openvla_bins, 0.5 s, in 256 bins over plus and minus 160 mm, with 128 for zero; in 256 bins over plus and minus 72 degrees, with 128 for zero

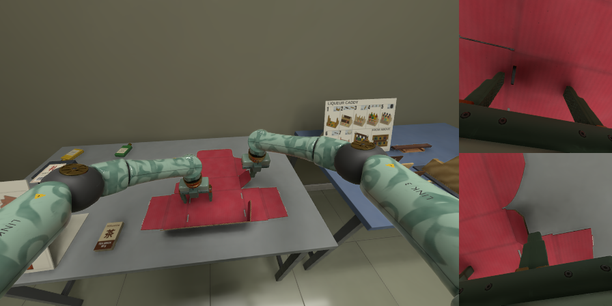R 107 99 705, -1 69 73, 100 -4 6, 0. L -139 203 672, 0 76 65, 100 -6 7, 100. Base. Camera 603, 0 -76 -65

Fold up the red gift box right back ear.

96 131 127 131 127 128 0 128 128 128 128 128 128 233 128 128 128
